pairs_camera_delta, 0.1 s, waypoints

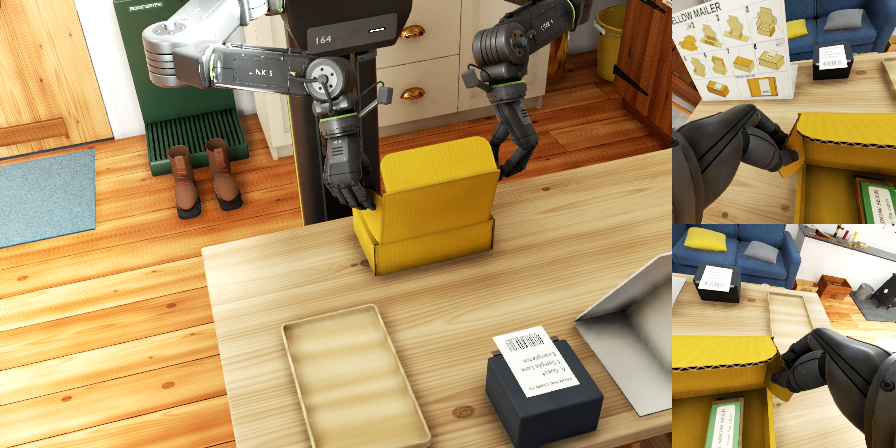R 56 -41 1230, 45 64 62, -28 76 -58, 2, tips 15 33 105, 17 52 106, 4 45 106, -11 40 101, -23 42 92. L 269 -88 1264, -33 80 49, -73 -55 41, 2, tips 15 -30 105, 18 -48 107, 4 -42 105, -9 -37 101, -23 -40 92. Base. Camera 896, -7 -78 -62

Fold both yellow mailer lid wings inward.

R: position x=+9 y=-8 z=+7 rotation rx=+0.0 ry=-0.4 rz=-0.7 grip=+14 thumb thumb_x=-1 thumb_y=-10 thumb_z=+0 index index_x=+1 index_y=+7 index_z=-1 middle middle_x=+0 middle_y=+10 middle_z=-1 ring ring_x=-1 ring_y=+12 ring_z=+0 little little_x=+0 little_y=+12 little_z=+0 | L: position x=-13 y=-3 z=+3 rotation rx=-0.3 ry=+0.9 rz=+0.7 grip=+15 thumb thumb_x=-2 thumb_y=+9 thumb_z=-1 index index_x=+0 index_y=-10 index_z=-1 middle middle_x=+0 middle_y=-11 middle_z=+0 ring ring_x=+0 ring_y=-12 ring_z=+1 little little_x=-1 little_y=-11 little_z=+0 | base forward=+0 left=+0 turn_left=+0.0
